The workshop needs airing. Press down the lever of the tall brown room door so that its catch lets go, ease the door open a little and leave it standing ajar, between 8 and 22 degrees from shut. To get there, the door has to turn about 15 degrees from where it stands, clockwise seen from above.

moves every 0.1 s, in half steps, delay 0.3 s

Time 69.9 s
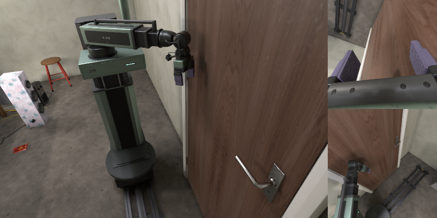C536 R519615464506599489559506581094e493567480

hold
R499500490502510498500
R499500474503524494500
R501498452504538483500
R503496435507552475495
R502494425513558468500
R504490423514560464497
R505486421516560466500
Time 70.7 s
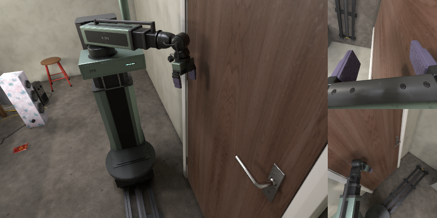C536 R519615458511599489572500569094e491567475

R505486419519560468495
R505488419521562473500
R505492421524564481495
R505494421527564487500
R505496421527564489495
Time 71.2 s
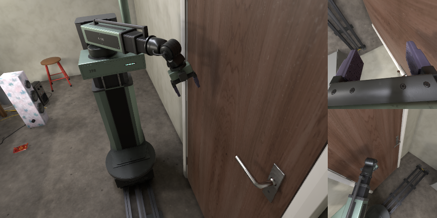C536 R520612437535593491593467518081e483566457

R505496423527562489500
R507496423529562489495
R509496422529564489500
R511496422529564489496
R512494424531562487500
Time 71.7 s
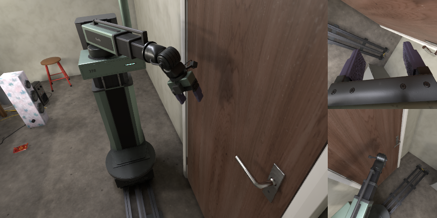C536 R522610413543590490574459447066e484567438

R512492426532560482497
R515488432536556478500
R517482438539552473500
R520476443541546471500
R524470449545542469497
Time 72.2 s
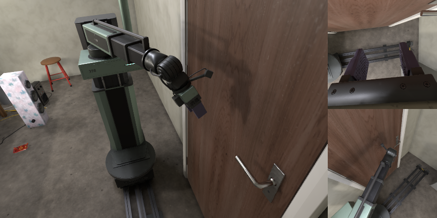C536 R525609392550586490524475406059e486567418

R527466451549540466500
R527462453550538464500
R525456455550534464500
R523452455555530466500
R519450452557526470500
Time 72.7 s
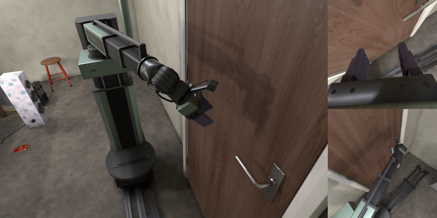C536 R531601377570571500481518404056e484566400

R515450450559524471500
R510450449561522473500
R506452445564522475500
R502460443558518481500
R496472448551514488500
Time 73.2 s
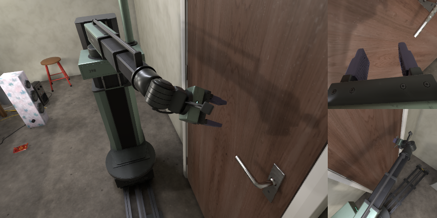C536 R536588363589545509471571436056e482566383

R495482458542512493500
R497488470530508497500
R498494482516504498500
hold
hold
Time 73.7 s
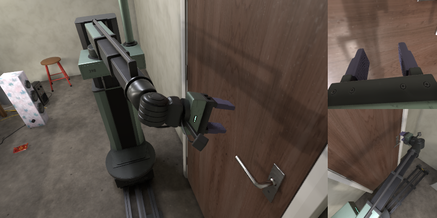C536 R536581351595529513474594479056e479566367

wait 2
R500502500
R500506500e500508500
R500518500e500518500
R500530500e500530500
R500540500e500538500
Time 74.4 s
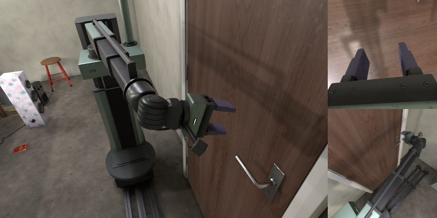C536 R536580348595528513474596486056e479566365

R500548500e500542500
R500556500e502544500
R500554500e502544500
R500552500e502544500
R500550500e500542500
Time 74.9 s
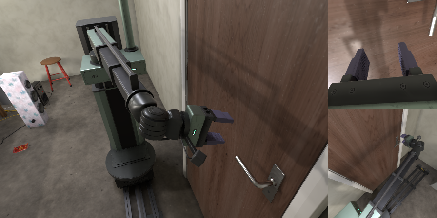C536 R536590348595528513474595486056e479575365

R500552500e500542500
R500550500e500544500
R500548500e500542500
R500550500e500542500
R500548500e500544500
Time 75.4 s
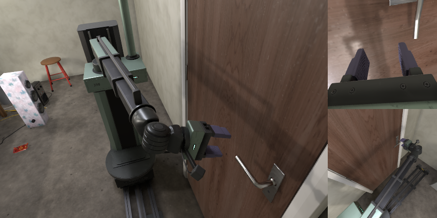C536 R536603348595529513472595486056e479588365

R500548500e500544500
R500550500e500544500
R500550500e500544500
R500550500e500544500
R500546500e500544500
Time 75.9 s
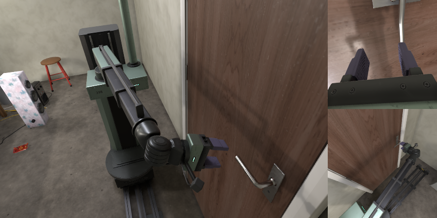C536 R536615348595529513473595486056e479600365

R500540500e498542500
R500528500e498534500
R500514500e500516500
hold
hold
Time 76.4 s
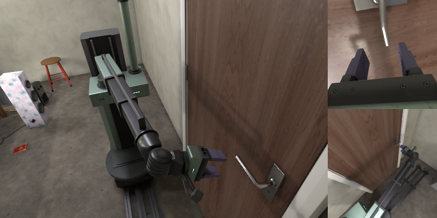C536 R536627348595528513474596486056e479612365

R531506505500500504500
R561516509499500508500
R578524511497500512500
R578526513496500517490
R570526512496500517500
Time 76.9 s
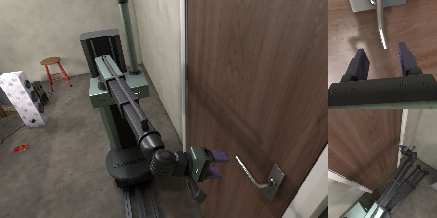C536 R540629349595529513472595486056e481614365

R555524508496500517470
R537518504497500512500
R525512503497500508500
R512508503
hold
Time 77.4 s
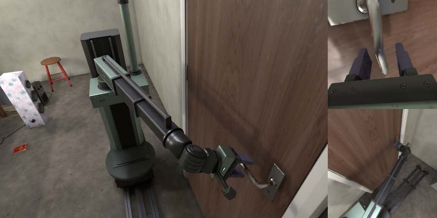C536 R559635352590543512459590483039e501615367

hold
R498500500500500500474
hold
hold
hold
hold
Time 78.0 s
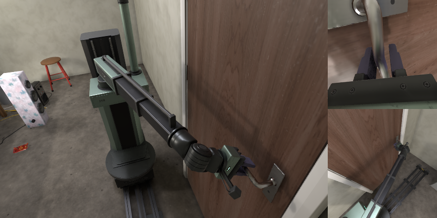C536 R561637352588545512457588482026e504615368

hold
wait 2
R500512498491500505500
R500520496479498510500
R499526494473496513500
R499528492472494515500
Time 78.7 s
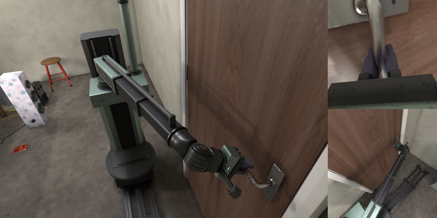C536 R561636352588545512457588481016e504614368

R501528492472494517500
R501528490472492517500
R501528488474492519500
R501526488476490519500
R500526486476490519500
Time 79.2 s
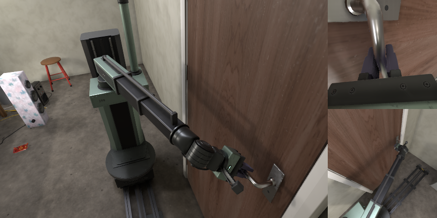C536 R561641351583555503450578462016e506615371

R500524486478490519500
R500520486482490518500
R501516488486490516500
R495512489489492511500
R487508489493496507500
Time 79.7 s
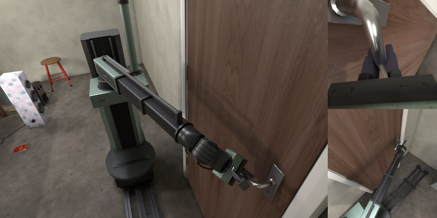C536 R560648348573568493440558444016e511615372

R466506488494500505500
R446504486496504502500
R428500486498508500500
R420498489502510496500
R421492495505512491500
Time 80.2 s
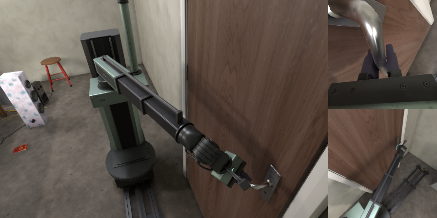C536 R558650347569572490438551441017e510615372

R421488499507516489500
R426484502509516487500
R432480504510516483500
R444478506514516480500
R455476507516516480500
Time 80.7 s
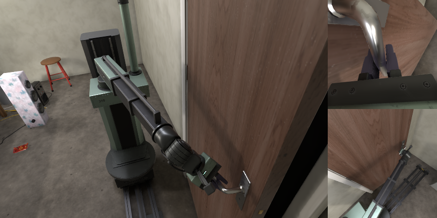C536 R539648345571569485434558451016e489615374

R466476506518514480500
R476478505518512480500
R488480503518508482500
R496484502516506484500
R500490500509504489500
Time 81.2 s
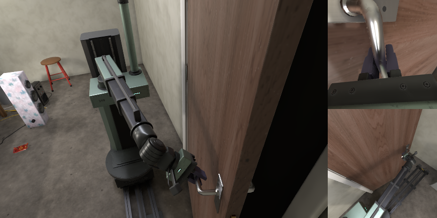C536 R522642347581557484441576474016e472614377

hold
hold
hold
R502498500502502500520
hold
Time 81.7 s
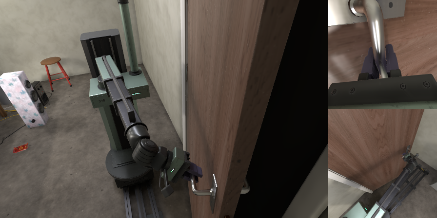C536 R520639348586550487448584484016e468615377

hold
hold
hold
hold
R500496500500500498516
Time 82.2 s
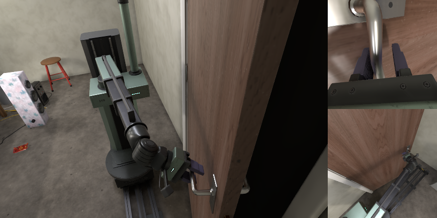C536 R520639348585550487448584485036e468614377

R488486501505502489500
R472474505510502481506
R449466508511502477500
R428464508509502475500
R419468511506500479500
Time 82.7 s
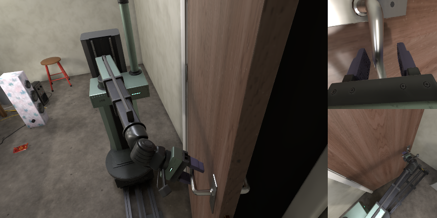C536 R518637348588546487453587488056e467614377

R419474511502500484500
R430482508499500488500
R448488506499500492500
R474494503
hold
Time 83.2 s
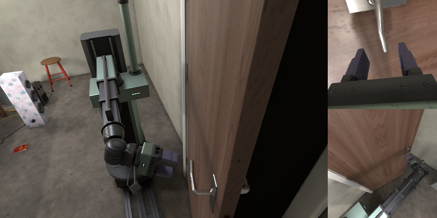C536 R500629350595530489469595494056e447614380

hold
hold
hold
hold
hold
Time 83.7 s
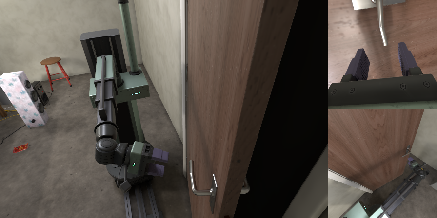C536 R493628351596527489472596493056e441614381

hold
hold
hold
hold
hold
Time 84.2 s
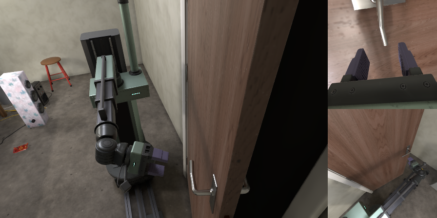C536 R493628351596527489472596493056e441614381

done
